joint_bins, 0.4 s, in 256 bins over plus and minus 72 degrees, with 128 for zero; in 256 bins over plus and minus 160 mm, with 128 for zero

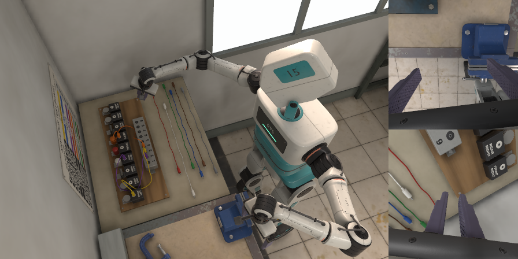R joints 71 65 -58 75 57 -97 -43, 515 -589 151, 11 -35 -93, 70 -64 32, 21. L joints 125 61 -102 108 112 -103 48, 399 300 281, 0 0 -100, 0 -100 0, 128. Torso joints 398. Base. Camera 742 540 1576, -22 -48 -85, -89 45 -2

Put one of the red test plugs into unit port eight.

124 133 114 133 113 122 98 41 128 128 128 128 128 128 128 255 128 128 128 128
